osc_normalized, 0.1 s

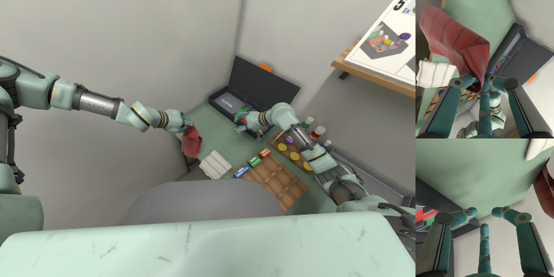R 560 -184 905, 40 53 -75, 4 80 59, 32, tips 0 -24 146, 20 12 146, -21 12 147. L 512 56 994, 45 -54 -71, 89 28 35, 0, tips 0 6 147, 8 -7 148, -5 -3 147. Base. Head -3 56. Camera 97 -4 1492, 55 -3 -83, -5 -100 0

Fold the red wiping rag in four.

[0.000, 0.000, 0.000, 0.000, 0.000, 0.000, 0.55, 0.000, 0.000, 0.000, 0.000, 0.000, 0.000, 0.000, 0.000, 0.000, 0.025, -0.033, -0.024, 0.000, 0.000, 0.000, 0.44, 0.000, 0.000, 0.000, 0.000, 0.000, 0.000, 0.000, 0.000, 0.000, 0.000, 0.000, 0.000, 0.000, 0.000]
